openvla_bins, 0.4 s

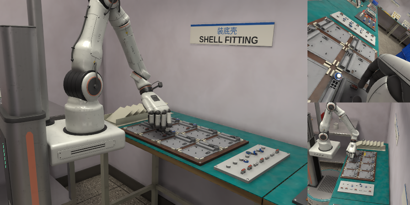R 29 140 1307, 0 97 23, 59 19 -79, 11, tips 25 45 155, 24 93 161, 9 62 106, -14 57 94, -30 55 84. Base. Camera 456, 2 -97 -23

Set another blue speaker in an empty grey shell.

128 127 128 128 128 128 17 128 127 128 129 125 125 128 128 128 128 128 128 128 128 128 128 128 128
